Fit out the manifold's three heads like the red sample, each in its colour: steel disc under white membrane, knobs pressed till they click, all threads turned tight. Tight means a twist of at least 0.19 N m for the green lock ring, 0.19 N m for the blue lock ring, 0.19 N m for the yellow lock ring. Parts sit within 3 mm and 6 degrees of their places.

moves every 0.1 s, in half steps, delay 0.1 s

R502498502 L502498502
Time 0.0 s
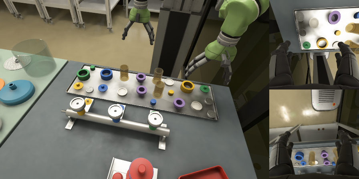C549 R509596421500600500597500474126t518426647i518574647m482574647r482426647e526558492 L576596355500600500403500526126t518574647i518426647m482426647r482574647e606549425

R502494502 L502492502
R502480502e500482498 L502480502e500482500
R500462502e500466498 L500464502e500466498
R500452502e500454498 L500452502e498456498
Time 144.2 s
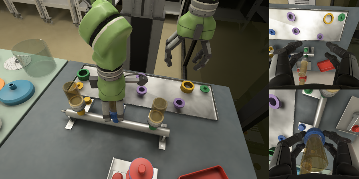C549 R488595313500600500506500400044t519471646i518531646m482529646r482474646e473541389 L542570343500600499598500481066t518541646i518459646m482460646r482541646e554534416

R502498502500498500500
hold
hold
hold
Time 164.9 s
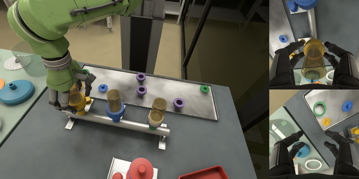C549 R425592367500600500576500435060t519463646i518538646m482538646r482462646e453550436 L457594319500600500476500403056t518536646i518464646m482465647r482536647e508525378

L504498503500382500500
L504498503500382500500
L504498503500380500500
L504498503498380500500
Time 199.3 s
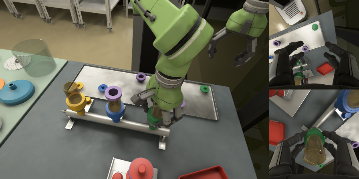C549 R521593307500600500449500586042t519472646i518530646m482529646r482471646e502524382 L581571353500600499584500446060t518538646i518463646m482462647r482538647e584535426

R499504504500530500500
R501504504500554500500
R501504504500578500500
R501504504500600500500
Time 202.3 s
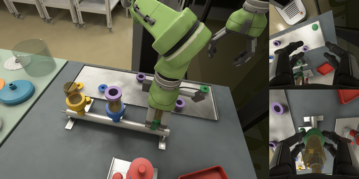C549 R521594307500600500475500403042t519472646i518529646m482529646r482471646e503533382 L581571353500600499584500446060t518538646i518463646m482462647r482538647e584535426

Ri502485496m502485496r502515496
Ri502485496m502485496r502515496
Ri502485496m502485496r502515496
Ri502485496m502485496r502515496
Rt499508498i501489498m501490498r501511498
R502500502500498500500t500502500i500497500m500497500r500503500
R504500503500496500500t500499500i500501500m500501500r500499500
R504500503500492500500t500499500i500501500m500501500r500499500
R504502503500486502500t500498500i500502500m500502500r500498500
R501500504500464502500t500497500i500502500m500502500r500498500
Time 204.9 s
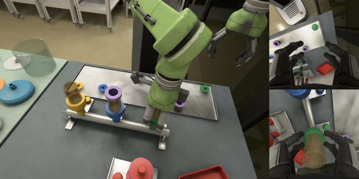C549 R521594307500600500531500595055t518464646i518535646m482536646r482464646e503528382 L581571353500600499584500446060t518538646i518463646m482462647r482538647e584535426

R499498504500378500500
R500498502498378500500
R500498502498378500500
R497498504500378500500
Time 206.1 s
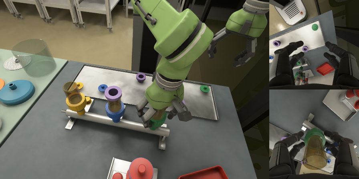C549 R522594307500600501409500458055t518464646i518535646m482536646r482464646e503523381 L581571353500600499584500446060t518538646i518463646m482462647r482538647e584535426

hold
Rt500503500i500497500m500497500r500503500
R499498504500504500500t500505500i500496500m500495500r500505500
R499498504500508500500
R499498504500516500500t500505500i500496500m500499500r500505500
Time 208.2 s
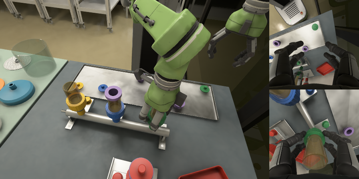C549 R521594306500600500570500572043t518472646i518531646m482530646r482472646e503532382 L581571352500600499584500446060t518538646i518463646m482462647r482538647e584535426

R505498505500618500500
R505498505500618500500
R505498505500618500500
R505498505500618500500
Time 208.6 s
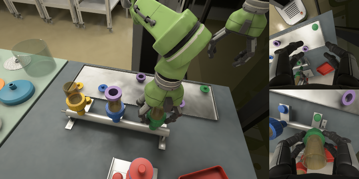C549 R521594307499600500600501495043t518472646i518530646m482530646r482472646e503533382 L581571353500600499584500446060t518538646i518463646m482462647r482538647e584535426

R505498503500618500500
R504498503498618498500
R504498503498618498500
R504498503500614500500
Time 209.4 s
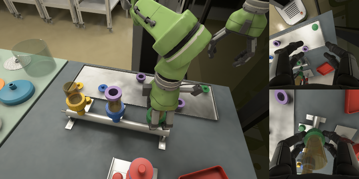C549 R521594307499600501497501400042t518472646i518530646m482530646r482472646e503534382 L581571353500600499584500446060t518538646i518463646m482462647r482538647e584535426

hold
hold
R500498502500500500500
hold
hold
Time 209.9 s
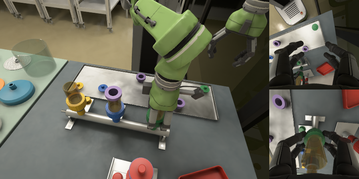C549 R521594307499600501489501401043t518472646i518530646m482530646r482472646e503534382 L581571353500600499584500446060t518538646i518463646m482462647r482538647e584535426

hold
R502498502500496500500t500507498i500491498m500493498r500510497
R504498503498494500500t500501500i500498500m500499500r500502500
R504498501498492500500t500499500i500501500m500501500r500499500
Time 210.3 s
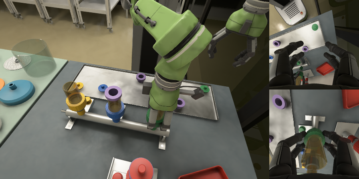C549 R521594307499600501491501400043t518472646i518531646m482530646r482472646e503534382 L581571353500600499584500446060t518538646i518463646m482462647r482538647e584535426

R504498501500488500500t500498500i500501500m500501500r500499500
R504498503500466500500t500498500i500502500m500502500r500498500
R502498502500442500500t500498500i500503500m500503500r500498500
R500498502500414500500t500495500i500504500m500505500r500495500
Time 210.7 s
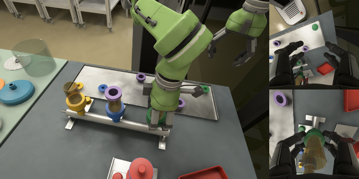C549 R521594307499600500502500400047t518469646i518532646m482532646r482469647e503534382 L581571353500600499584500446060t518538646i518463646m482462647r482538647e584535426

R499498504500392500500m500505500r500495500
R497498504500382500500m500502500r500496499
R497498504500380500500r500498500
R497498504500380500500r500501500
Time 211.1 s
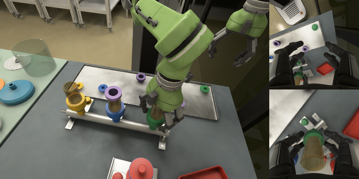C549 R522594307499600500567500426055t518465646i518535646m482537646r482464647e503534382 L581571353500600499584500446060t518538646i518463646m482462647r482538647e584535426

R499498504500380500500r500501500
R500496502500380500500
R499498504500382500500
R497498504500382500500
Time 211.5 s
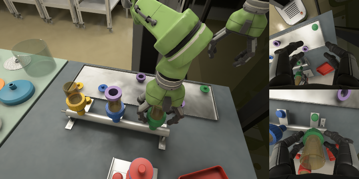C549 R522594307500600500599500514055t518465646i518536646m482537646r482464646e503533382 L581571353500600499584500446060t518538646i518463646m482462647r482538647e584535426

R497500504500380500500
R500498502500380500500
R499498504500380500500
R499498504500380500500
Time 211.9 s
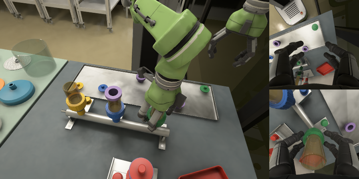C549 R521594307500600500554500584055t518465646i518536646m482537646r482464646e503531382 L581571353500600499584500446060t518538646i518463646m482462647r482538647e584535426

R499498504500380500500
R500498502500380500500
R500498502500380500500
R499498504498380500500
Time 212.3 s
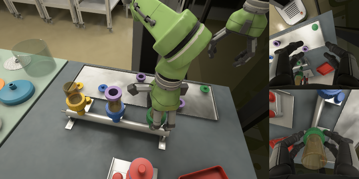C549 R521594307500600500482500598055t518465646i518536646m482537646r482464646e503530382 L581571353500600499584500446060t518538646i518463646m482462647r482538647e584535426

R497498504498382500500
R497498504500382500500
R497498504500380500500
R499498504500380500500
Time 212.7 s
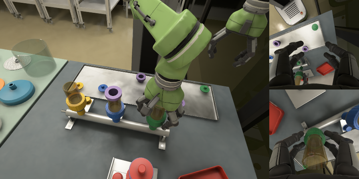C549 R521594307500600500414500551055t518465646i518536646m482537646r482464646e503528382 L581571353500600499584500446060t518538646i518463646m482462647r482538647e584535426

R500498502500384500500
R500498502500402500500
R499498504500426500500
R499498504500458500500
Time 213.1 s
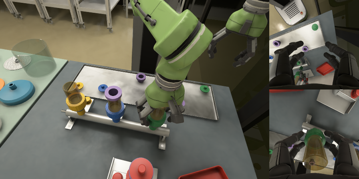C549 R521594307500600501404500473055t518465646i518536646m482537646r482464646e503525381 L581571353500600499584500446060t518538646i518463646m482462647r482538647e584535426

hold
hold
hold
hold
hold
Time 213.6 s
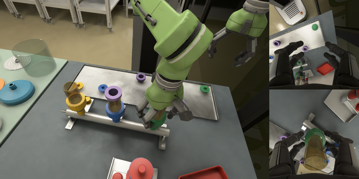C549 R521594307500600501410500456055t518465646i518536646m482537646r482464646e503524381 L581571353500600499584500446060t518538646i518463646m482462647r482538647e584535426

R497498504
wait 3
Rt500505500i500495500m500495500r500505500
R500498502500502500500
R500498502500508500500m500495500
R499496504500516500500t500505500i500495500m500499500r500505500
R499496504498538500500t500505500i500500501m500501500r500505500
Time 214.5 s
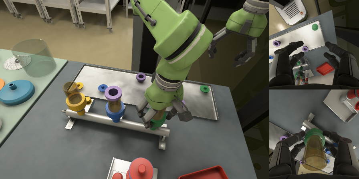C549 R521594307500600501409500458047t518469646i518532646m482533646r482468646e503524381 L581571353500600499584500446060t518538646i518463646m482462647r482538647e584535426

R499498504498562500500t500505500i500501500r500505500
R497498504500588500500t500501499i500496499m500495499r500503499
R497498504500608500500t500505498i500487497m500487498r500509498
R497500504500618500500t500510497i500481495m500481496r500514496
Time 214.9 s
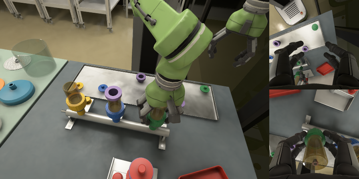C549 R521594307500600500400500498044t518472647i518532647m482534646r482471647e503526382 L581571353500600499584500446060t518538646i518463646m482462647r482538647e584535426

R499498504500620500500t500511497i500481495r500516496
R501498504500618500500
R501498504500618500500i500483496
R501498504500618500500
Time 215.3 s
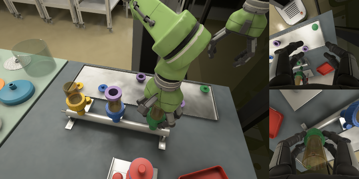C549 R521594306500600500433500574041t519472646i518530646m482530646r482471646e503529382 L581571352500600499584500446060t518538646i518463646m482462647r482538647e584535426

R501498504500620500500
R501498504500620500500
R503498505500620500500
R503498505500618500500
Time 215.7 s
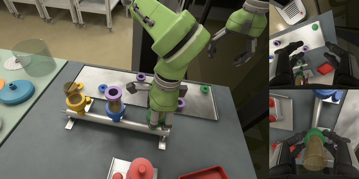C549 R521594307500600500512500599041t519472646i518529646m482530646r482471646e502531382 L581571353500600499584500446060t518538646i518463646m482462647r482538647e584535426

R503498505500618500500
R504498503500618500500
R504498503500620500500
R504498503500618500500
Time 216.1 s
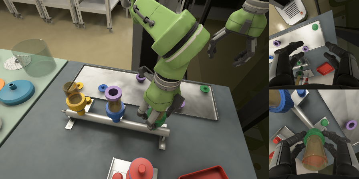C549 R521594307500600500583500556041t519472646i518529646m482530646r482471646e503533382 L581571353500600499584500446060t518538646i518463646m482462647r482538647e584535426

R504498503500618500500
R502498502500618500500
R502498502500618500500
R502498502500620500500
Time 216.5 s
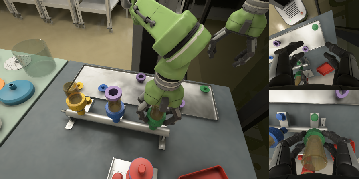C549 R521594307500600500597501475041t519472646i518529646m482530646r482471646e503533382 L581571353500600499584500446060t518538646i518463646m482462647r482538647e584535426

R502498502498620500500
R502498502498620500500i500485496m500486497r500517495
R502498502500614500500
R502498502500596500500
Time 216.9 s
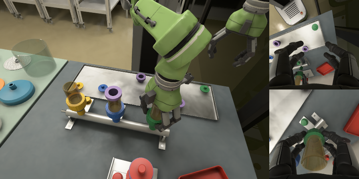C549 R521595307499600500534500406041t519472646i518529646m482530646r482471646e503534382 L581571353500600499584500446060t518538646i518463646m482462647r482538647e584535426

R502498502500574500500
R502498502500542500500
hold
R500496502498502500500
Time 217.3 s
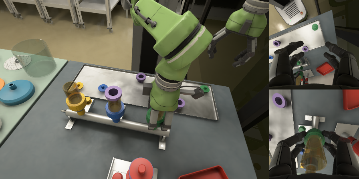C549 R521595307499600501491501400041t519472646i518529646m482530646r482471646e503534382 L581571353500600499584500446060t518538646i518463646m482462647r482538647e584535426

hold
hold
R500498502500498500500t500508498i500488497m500489498r500513497
R500498502500496500500t500503499i500496499m500496499r500504499
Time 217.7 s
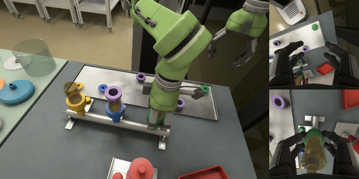C549 R521595307499600500490500401041t519472646i518529646m482530646r482471646e503534382 L581571353500600499584500446060t518538646i518463646m482462647r482538647e584535426

R500496502500494500500t500499500i500501500m500501500r500499500
R500498502500488500500t500499500i500501500m500501500r500499500
R502498502500466500500t500498500i500502500m500502500r500499500
R499498504500442500500t500498500i500502500m500503500r500498500
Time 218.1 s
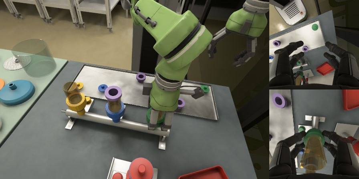C549 R521594307499600500494500400044t519470646i518531646m482531646r482469647e503534382 L581571353500600499584500446060t518538646i518463646m482462647r482538647e584535426

R499498504500412500500t500495500i500505500m500505500r500496500
R497498504500392500500t500495500m500505500r500496500
R499498504500382500500m500502500
R497500504500378500500r500499500
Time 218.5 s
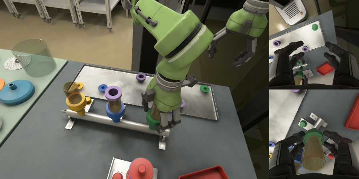C549 R521594307499600500550500413052t519466646i518534646m482535646r482465647e503534382 L581571353500600499584500446060t518538646i518463646m482462647r482538647e584535426

R500498502500378500500
R499498504500378500500
R499498504500378500500
R497498504500378500500
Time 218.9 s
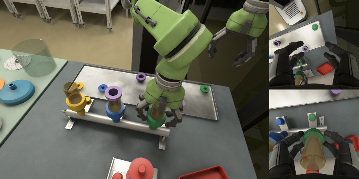C549 R521594307500600499599500483055t519464646i518535646m482536646r482464647e503534382 L581571353500600499584500446060t518538646i518463646m482462647r482538647e584535426

R497498504500378500500
R499498504500378500500
R499498504500378500500
R500498502500378500500
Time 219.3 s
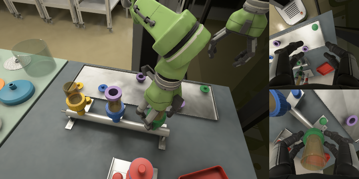C549 R521594307500600500569500573055t519464646i518535646m482536646r482464647e503532382 L581571353500600499584500446060t518538646i518463646m482462647r482538647e584535426

R498498502500378500500
R499498504500378500500
R499498504500378500500
R499498504500380500500
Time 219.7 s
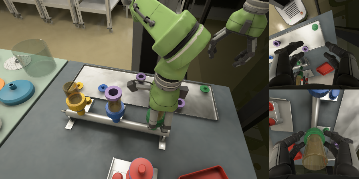C549 R521594307500600500488500599055t519464646i518535646m482536646r482464647e503530382 L581571353500600499584500446060t518538646i518463646m482462647r482538647e584535426

R499498504498380500500
R499498504498378500500
R497498504500378500500
R498498502500378500500
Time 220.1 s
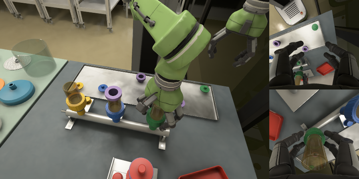C549 R521594307500600500423500563055t519464646i518535646m482536646r482464647e503529382 L581571353500600499584500446060t518538646i518463646m482462647r482538647e584535426

R500498502500378500500
R499498504500382500500
R500496502500400500500
R499498504500424500500
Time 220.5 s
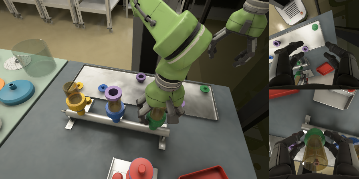C549 R521594307500600501404500473055t519464646i518535646m482536646r482464647e503525381 L581571353500600499584500446060t518538646i518463646m482462647r482538647e584535426

R499498504500458500500
hold
hold
hold
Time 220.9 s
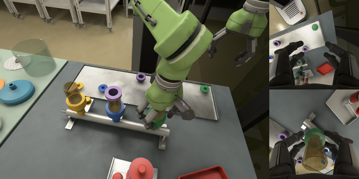C549 R521594307500600501414500449055t519464646i518535646m482536646r482464647e503524381 L581571353500600499584500446060t518538646i518463646m482462647r482538647e584535426

Rt500505500i500495500m500495500r500505500
R497500504498502500500
R497500504498508500500r500505500
R499500504500516500500t500504500i500495500m500501500r500505500
R499500504500538498500t500504500i500495500m500501500r500505500
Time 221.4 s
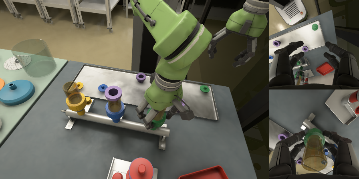C549 R521595307500600500413500451047t519469646i518532646m482533646r482468647e503525382 L581571353500600499584500446060t518538646i518463646m482462647r482538647e584535426

R499500504500562498500t500504500i500501500r500501500
R499500504500588500500t500501500i500501500
R499500504500604500500t500503499i500493498m500493499r500507498
R499498504500614500500t500507498i500484497m500487498r500514497
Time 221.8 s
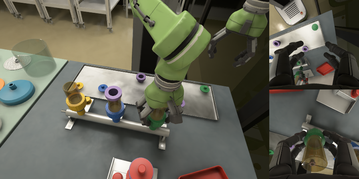C549 R521595307500600500400500490044t519472646i518532647m482534646r482470647e503526382 L581571353500600499584500446060t518538646i518463646m482462647r482538647e584535426

R499498504500616500500t500511497i500479495m500482496r500518495
R499498504500616500500i500481495
R501496504500616500500m500486496
R501496504500616500500i500483496m500486497
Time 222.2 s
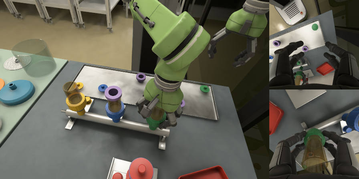C549 R521595306500600500433500574041t519472646i518530646m482530646r482472646e502530382 L581571352500600499584500446060t518538646i518463646m482462647r482538647e584535426

R501496504500616500500
R501496504500616500500
R501496504500616500500
R503496505500616500500
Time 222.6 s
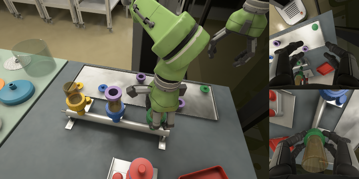C549 R521595307500600500510500600041t519472646i518529646m482530646r482472646e502532382 L581571352500600499584500446060t518538646i518463646m482462647r482538647e584535426

R503496505500616500500
R503496505500616500500
R504496503498616500500
R504496503498616500500
